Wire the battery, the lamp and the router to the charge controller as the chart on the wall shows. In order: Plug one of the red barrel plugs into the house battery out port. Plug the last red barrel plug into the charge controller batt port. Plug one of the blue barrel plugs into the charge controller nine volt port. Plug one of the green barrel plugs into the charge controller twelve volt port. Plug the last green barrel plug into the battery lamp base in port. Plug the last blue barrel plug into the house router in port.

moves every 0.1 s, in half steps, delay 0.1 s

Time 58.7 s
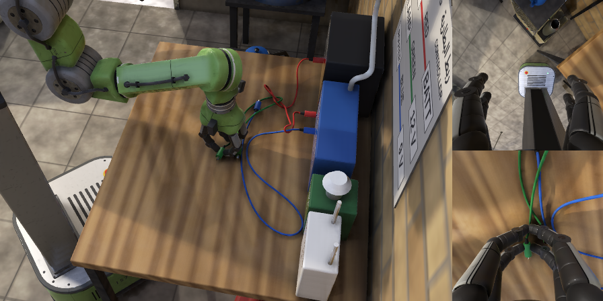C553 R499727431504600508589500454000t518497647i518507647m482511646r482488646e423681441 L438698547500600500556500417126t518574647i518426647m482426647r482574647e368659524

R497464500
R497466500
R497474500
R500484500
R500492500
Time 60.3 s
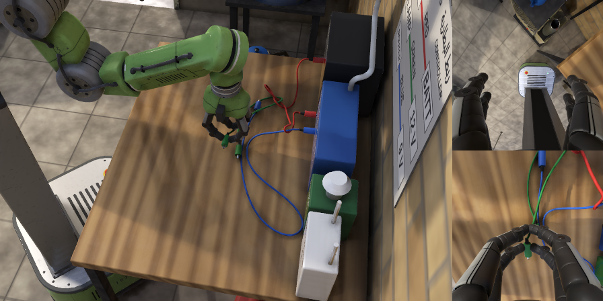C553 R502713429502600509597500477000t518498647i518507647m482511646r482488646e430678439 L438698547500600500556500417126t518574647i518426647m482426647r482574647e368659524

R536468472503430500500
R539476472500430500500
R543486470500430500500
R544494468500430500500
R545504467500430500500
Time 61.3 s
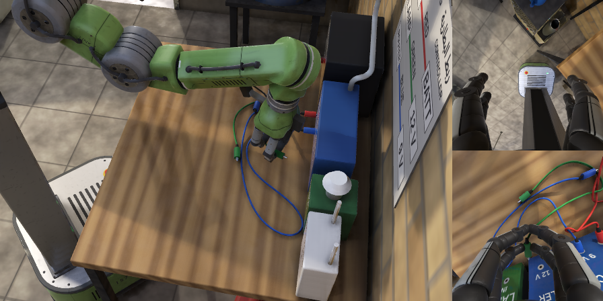C553 R524711415489599506554500584000t518498647i518507647m482511646r482488646e457663431 L438698547500600500556500417126t518574647i518426647m482426647r482574647e368659524

R520520490500462497500
R515516494500474497500m500463476
R510512497500486497500
R506508499
R503502500
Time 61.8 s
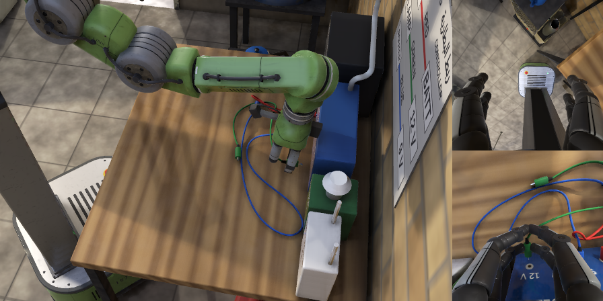C553 R530717412488599503525500597000t518498647i518507647m482511646r482488646e463662430 L438698547500600500556500417126t518574647i518426647m482426647r482574647e368659524

Re503460500
hold
hold
hold
R501498498
R507498498
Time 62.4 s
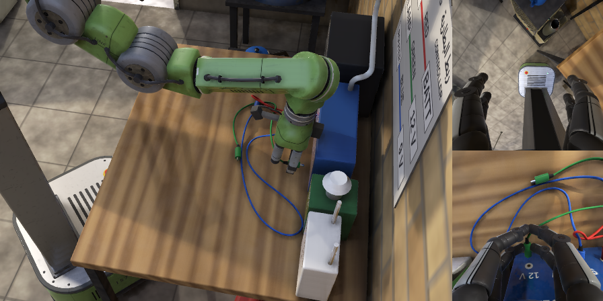C553 R530717412489599503525500597000t518498647i518507647m482511646r482488646e463662430 L438698547500600500556500417126t518574647i518426647m482426647r482574647e368658524

R511498496500498497500
R512498497
R511500496
R510498497
R508496499
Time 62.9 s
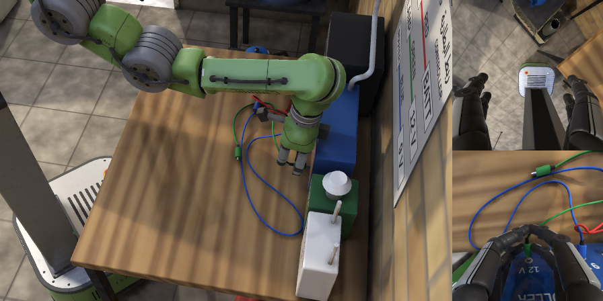C553 R534718411490599503524500597000t518498647i518507647m482511646r482488646e466661429 L438698547500600500556500417126t518574647i518426647m482426647r482574647e368659524

R508496499
R511498498498500496500
R512498497498500493500
R515496496
R515496496
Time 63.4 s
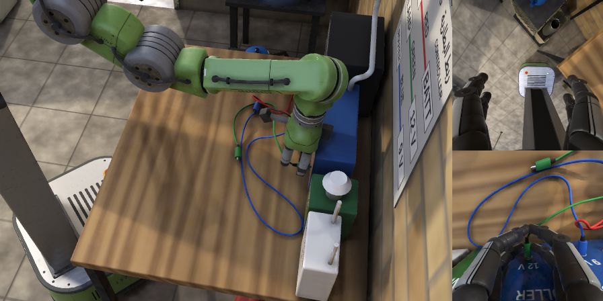C553 R536718411492600502525500597000t518498647i518507647m482511646r482488646e467661429 L438698547500600500556500417126t518574647i518426647m482426647r482574647e368659524

hold
hold
hold
R501498498
R496498499
R494498501
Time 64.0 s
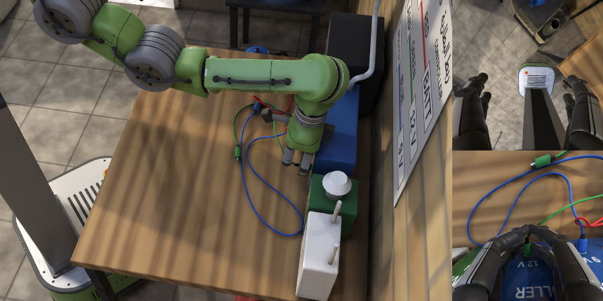C553 R536718410492600502525500597000t518498647i518507647m482511646r482488646e467661429 L438698547500600500556500417126t518574647i518426647m482426647r482574647e368659524

R492498501
hold
hold
R494498501t500527482i500460471m500464477r500536478
R497498500t500517488i500471481m500474485r500526485
Rt500496497i500495494m500495496r500506496
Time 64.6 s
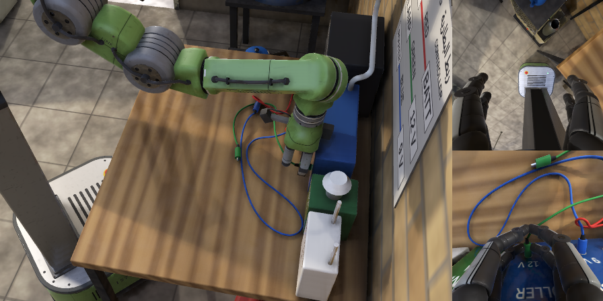C553 R536718410493600502524500597000t518498647i518507647m482511646r482488646e466661429 L438698547500600500556500417126t518574647i518426647m482426647r482574647e368659524

R499498502t500483500i500514499m500510501r500491501
Rt500482500i500517500m500513501r500488501
R497492500m500513501r500488501
R492478504m500507501r500493501
R489464514m500502500r500498500
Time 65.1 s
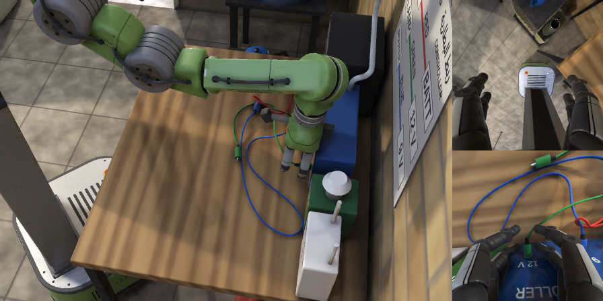C553 R536717410492600502524500597024t518479646i518520646m482522646r482478646e467661429 L438698547500600500556500417126t518574647i518426647m482426647r482574647e368658524

R493456542500498497500m500499500r500501500
R498456572
R507466600501496498500
R511480614500494500500
R513494608500494500500
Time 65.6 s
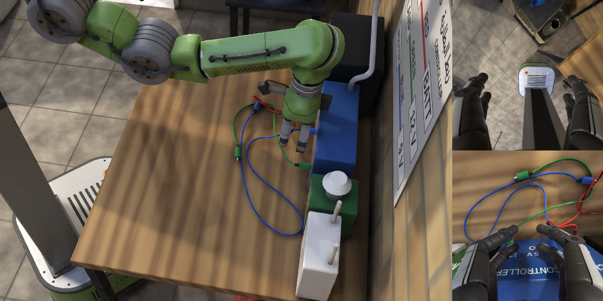C553 R536708424494600501523500597029t518477646i518523646m482523647r482477646e465660435 L438698547500600500556500417126t518574647i518426647m482426647r482574647e368658524

R514500594501496498500
R514504571
R515508549501498498500
R512512524
R507510510
